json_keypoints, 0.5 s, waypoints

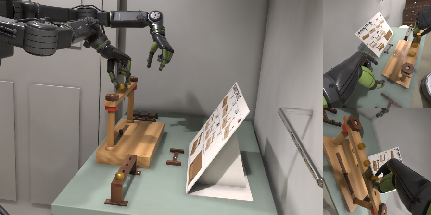R 525 93 239, 21 -31 -93, 84 54 1, 7, tips 15 32 124, 15 63 125, 7 45 63, -10 42 56, -22 42 51. L 601 361 269, -21 -26 -94, -78 63 0, 37, tips 15 -11 124, 15 -82 125, 6 -44 74, -10 -40 66, -21 -39 59. Base. Camera 867 -1336 547, -13 96 -25, 99 15 7
{"right": {"points": [499.6, 130.7, 349.7, 513.5, 85.6, 238.6, 536.7, 100.3, 238.9], "thumb": [15.1, 31.6, 123.8], "index": [15.2, 63.1, 125.2], "middle": [6.9, 45.0, 62.9], "ring": [-10.4, 42.0, 56.0], "little": [-22.0, 42.0, 51.0]}, "left": {"points": [627.0, 392.9, 382.1, 579.3, 378.9, 269.3, 623.5, 343.5, 269.2], "thumb": [15.3, -11.3, 124.2], "index": [15.3, -82.1, 125.4], "middle": [6.4, -43.8, 74.2], "ring": [-9.9, -39.9, 65.8], "little": [-21.1, -39.5, 59.2]}, "base": [0.0, 0.0, 0.000]}

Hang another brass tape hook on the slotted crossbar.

{"right": {"points": [499.3, 131.3, 336.9, 516.4, 88.3, 225.8, 533.3, 99.0, 226.0], "thumb": [17.2, 48.1, 118.9], "index": [17.7, 45.3, 119.2], "ring": [-10.6, 42.2, 56.0], "little": [-21.4, 41.6, 51.2]}, "left": {"points": [626.9, 392.7, 382.2, 579.2, 378.9, 269.3, 623.4, 343.4, 269.2], "thumb": [15.4, -11.5, 124.2], "index": [15.3, -81.9, 125.4], "middle": [5.7, -43.9, 73.9], "ring": [-10.0, -39.8, 65.8], "little": [-20.9, -39.5, 59.3]}, "base": [-0.1, 0.0, 0.000]}
